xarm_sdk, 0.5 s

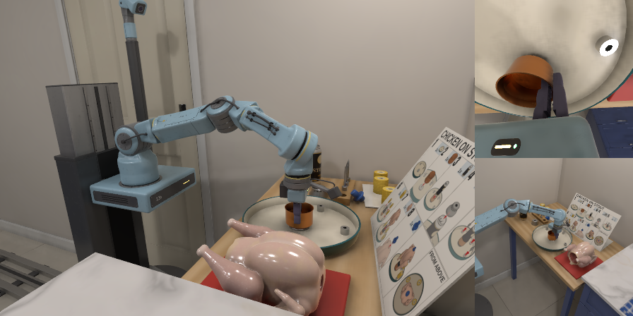R 733 -155 48, 0 0 -100, 9 -100 0, 4. Base. Camera 899 -835 401, -42 87 -26, 91 42 -5
arm.set_servo_cartesian([733.4, -154.9, 47.9, -179.8, 0.0, 5.2])
arm.set_gripper_position(49)
base.move(0.0, 0.0, 0.0)

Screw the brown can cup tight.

arm.set_servo_cartesian([730.9, -155.5, 47.9, -180.0, 0.0, 0.6])
arm.set_gripper_position(1)
